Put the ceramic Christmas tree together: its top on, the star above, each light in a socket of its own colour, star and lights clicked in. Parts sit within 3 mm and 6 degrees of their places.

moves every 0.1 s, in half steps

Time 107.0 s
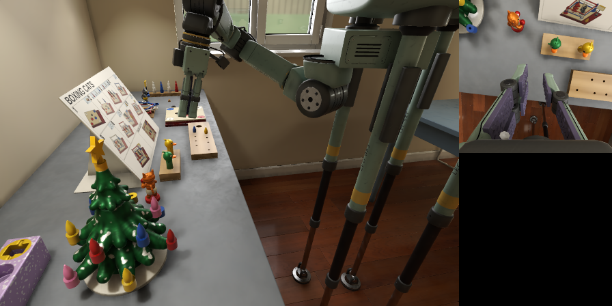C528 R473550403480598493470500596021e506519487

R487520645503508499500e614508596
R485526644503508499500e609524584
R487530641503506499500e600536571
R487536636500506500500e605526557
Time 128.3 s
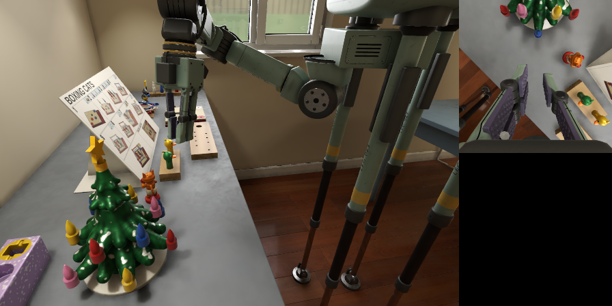C528 R474552369493598482413502550021e491518465

hold
hold
hold
hold
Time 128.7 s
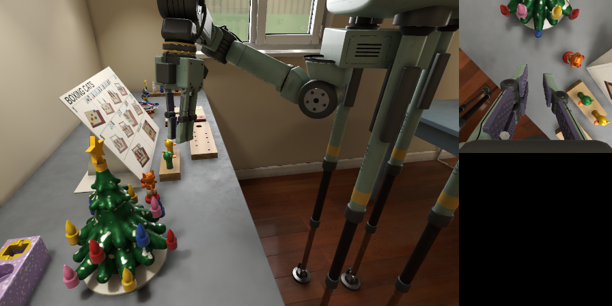C528 R474552369493598482413503550021e491518465

hold
hold
hold
hold
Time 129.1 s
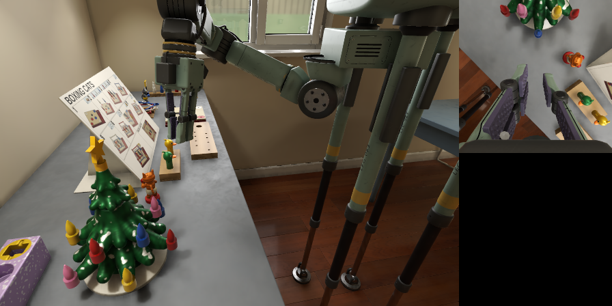C528 R474552369493598482413503550021e491518465

done
